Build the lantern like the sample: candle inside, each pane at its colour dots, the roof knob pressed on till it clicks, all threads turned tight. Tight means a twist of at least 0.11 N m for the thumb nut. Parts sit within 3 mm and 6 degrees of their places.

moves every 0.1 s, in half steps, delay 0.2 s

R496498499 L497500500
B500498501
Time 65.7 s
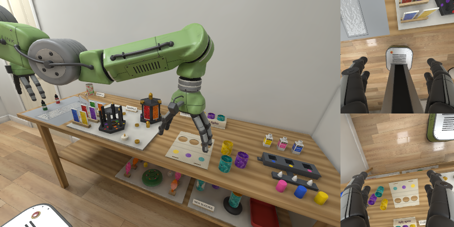C526 R516567347500600500414500551126t518426647i518574647m482574647r482426647e439515344 L340567423500600500586500449126t518574647i518426647m482426647r482574647e275531391

B501491503
B502482506
R503500497 B504473508
L506498494 B505465511
B506459513
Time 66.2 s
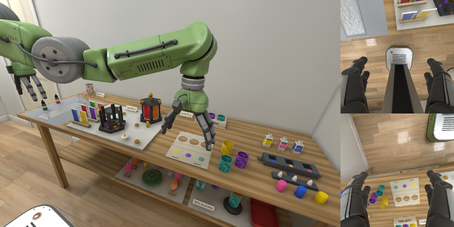C526 R518566347500600500414500550126t518426647i518574647m482574647r482426647e443515344 L342567422500600500586500450126t518574647i518426647m482426647r482574647e278531390

B506454515
B507450516
B507448517
B507447517
B507447517
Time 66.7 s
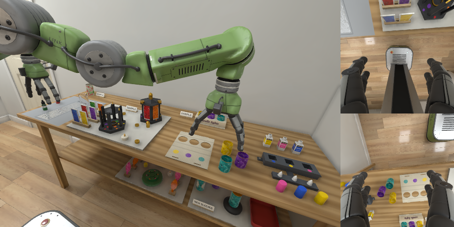C526 R541567349500600500411500546126t518426647i518574647m482574647r482426647e464514342 L361567414500600500589500454126t518574647i518426647m482426647r482574647e298531379

B507449516
L497500500 B507453515
B506458513
B505464511
B504472509
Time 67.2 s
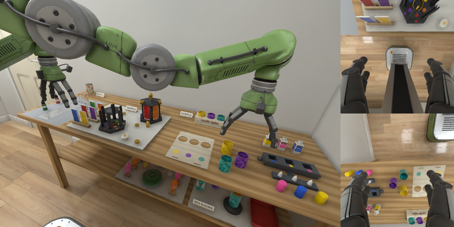C526 R570567353500600500408500540126t518426647i518574647m482574647r482426647e491515341 L385567406500600500592500460126t518574647i518426647m482426647r482574647e322531368

B502480507
B501489504
hold
hold
hold
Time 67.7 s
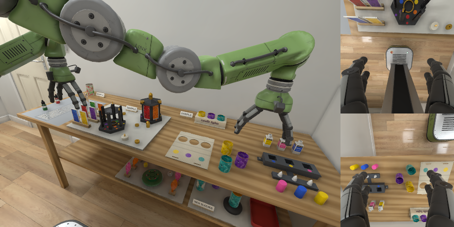C526 R580567356500600500407500537126t518426647i518574647m482574647r482426647e504515341 L395567404500600500593500463126t518574647i518426647m482426647r482574647e334531362

hold
hold
hold
hold
hold
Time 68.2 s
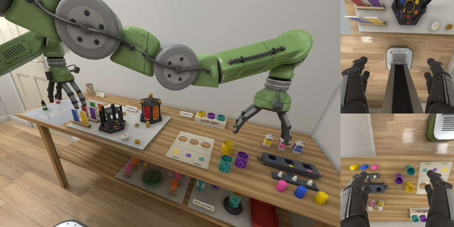C526 R579567356500600500407500537126t518426647i518574647m482574647r482426647e504514341 L394567404500600500593500463126t518574647i518426647m482426647r482574647e334531363

hold
L510506504500512500500t500498500i500502500m500502500r500498500
L531514508500528500500t500493500i500507500m500507500r500493500
L554522513500544500500t500488500i500512500m500512500r500488500
L571530519501560499500t500489500i500511500m500511500r500489500
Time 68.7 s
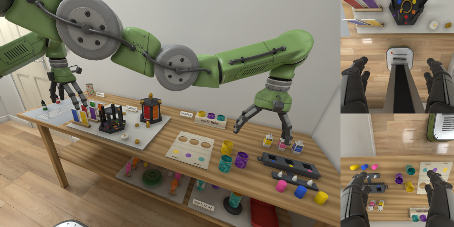C526 R579567356500600500407500537126t518426647i518574647m482574647r482426647e504515341 L395567404500600500591500459126t518573647i518427647m482427647r482573647e336532363

L587538523500574497500t500492500i500511500m500511500r500489500
L595542525500580497500t500494500i500511500m500511500r500489500
L594540524500580497500t500495500i500511500m500511500r500489500e574500536
L588540521500572497500t500495500i500511500m500511500r500489500e571494533
L581538520501552496500t500493500i500511500m500511500r500489500
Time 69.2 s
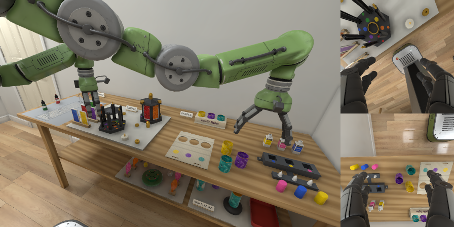C526 R580567356500600500407500537126t518426647i518574647m482574647r482426647e504515341 L416577410499600500553500415098t518558647i518444647m482444647r482556647e352534373

L575536520501532496500t500492500i500511500m500511500r500489500
L575540520t500491500i500511500m500511500r500489500
L575544520501504496500t500491500i500512500m500512500r500488500
L558538515t500491500i500506500m500506500r500494500
L536528509t500491500i500505500m500505500r500495500
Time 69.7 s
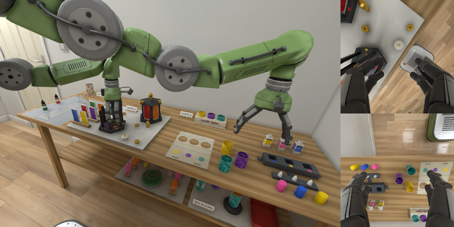C526 R580567356500600500407500537126t518426647i518574647m482574647r482426647e504515341 L441589416498600499514500401067t518545647i518463647m482463647r482537647e371533381

L513514504t500488500i500504500m500504500r500496500
L500504500t500497499i500508498m500508498r500492498
Lt500488497i500521494m500521494r500479494
Lt500498500i500501500m500501500r500499500
Lt500489498i500508498m500508498r500492498
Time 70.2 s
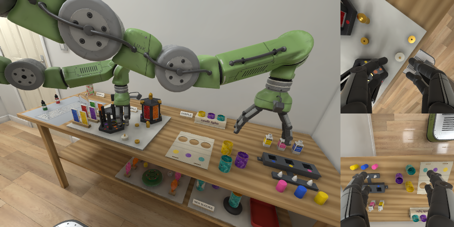C526 R580567356500600500407500537126t518426647i518574647m482574647r482426647e504515341 L449595418500600500513500401043t518532646i518473646m482473646r482527646e379534384

Lt500502502i500490503m500490503r500510503
L497498500t500503501
hold
R494496497
hold
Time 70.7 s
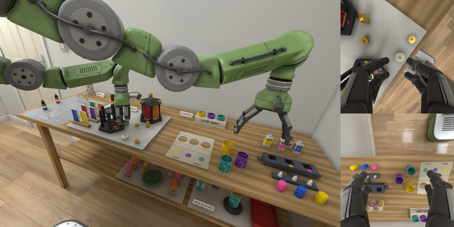C526 R580567356500600500407500537126t518426647i518574647m482574647r482426647e504515341 L449595418500600500514500401039t518528647i518473647m482473647r482527647e378534384

hold
hold
L497518494t500499500i500502500m500502500r500498500
L494540489t500495499i500507498m500507498r500493498
L491558486t500498500i500503500m500503500r500497500
L493566487t500498499i500503499m500503499r500497499
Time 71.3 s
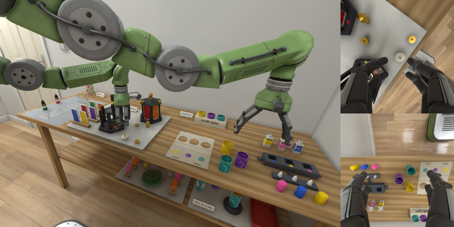C526 R580567355500600500407500537126t518426647i518574647m482574647r482426647e504515341 L449596418500600500514500401041t518529647i518472647m482472647r482528647e378534384

L494564489t500494498i500508498m500508498r500492498
L496556493t500499500i500502500m500502500r500498500
L497542497t500497500i500505499m500505499r500495499
L497528497t500499501i500501501m500501501r500499501
L499514499t500493501i500502501m500502501r500498501
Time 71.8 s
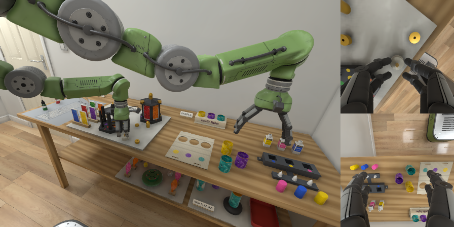C526 R580567355500600500407500537126t518426647i518574647m482574647r482426647e504515341 L448612415500600500514500401028t518523645i518480645m482480645r482520645e378540383

Lt500492501i500502501m500502501r500498501
Lt500496501i500503501m500503501r500497501
Lt500497500i500504500m500504500r500496500
L496498499t500497499i500502499m500503499r500498499
Lt500493497i500507497m500507497r500493497
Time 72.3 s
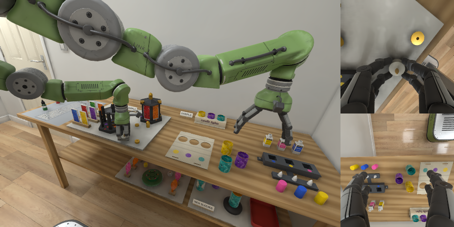C526 R580567355500600500407500537126t518426647i518574647m482574647r482426647e504515341 L448617415500600500514500401019t518516647i518482647m482482647r482518646e378541383

L497488500500498500500t500490496i500512495m500512495r500489495
L497468500500496500500i500512495m500512495r500488495
L497446500500486500500i500511496r500490497
L494424503500472500500t499494497i500508497m500508497r500493498
L489410509500458500500t499495498
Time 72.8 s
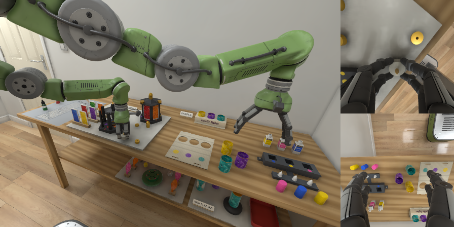C526 R580567356500600500407500537126t518426647i518574647m482574647r482426647e504515341 L447614415500600500515500401012t519513646i518485645m482485645r482514645e377541383

L482396516500450500500t499494498i500509497m500509497r500491497
L471396530499446501500t499493497i500510496m500510496r500490496
L458404546499444501500t499492497i500511496m500511496r500489496
L443426562499442501500
L432450576500442503500
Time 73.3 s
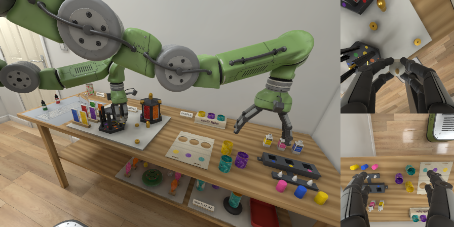C526 R580567355500600500407500537126t518426647i518574647m482574647r482426647e504515341 L444590419501600500552500414012t519513646i518485645m482486645r482514645e375535384

L428478578500446503500
L433500572499454501500
L447510557499464501500t499494497i501509497m501509497r501492497
L464510537501474501500t499495498i501507498m501507498r501494498
L478506520501486501500t499496498i501507498m501507498r501494498
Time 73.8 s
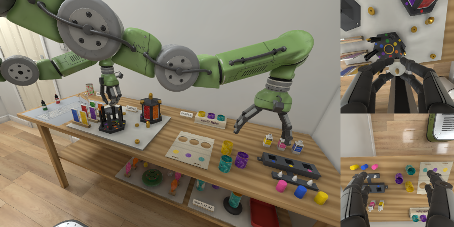C526 R579567356500600500407500537126t518426647i518574647m482574647r482426647e504515341 L427579438501600499587499450011t520513646i518486645m482486645r482514645e368532391

L490502507501494501500m501507497r501494498
Li501507497m501507497r501494498
Li501507497m501507497r501494498
hold
L497510500
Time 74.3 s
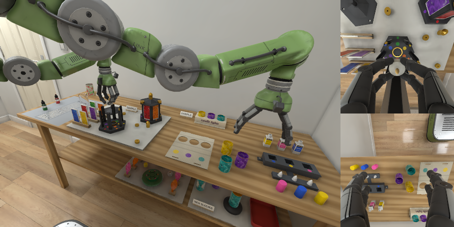C526 R580567355500600500407500537126t518426647i518574647m482574647r482426647e504515341 L423581444500600500593500463013t520513646i518485646m482485645r482514645e367533393

L499532499
L499558499t498495498i501507498m501506498r501494498
L499578499
L499588499t499494498i501508498m501507498r501493498
L499588499i501509497m501510497r501491497
